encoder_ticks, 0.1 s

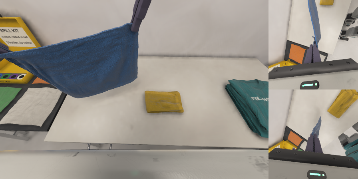R joints 129 19 -104 77 -50 78 -58, 500 -2 1214, 14 33 -93, -90 -36 -26, 3. L joints 127 79 -81 116 113 -107 -26, 366 339 1214, 33 -15 -93, -90 -35 -26, 3. Torso joints 392. Base. Head 0 54. Camera 143 0 1351, 58 0 -81, 0 -100 0
3516,2263,864,2926,1475,2931,1393,3,3498,2944,1132,3364,3329,833,1749,3,392,0,0,2048,2047,2667

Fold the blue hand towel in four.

3509,2253,871,2916,1477,2928,1386,0,3502,2955,1136,3365,3332,818,1753,0,392,0,0,2042,2049,2667
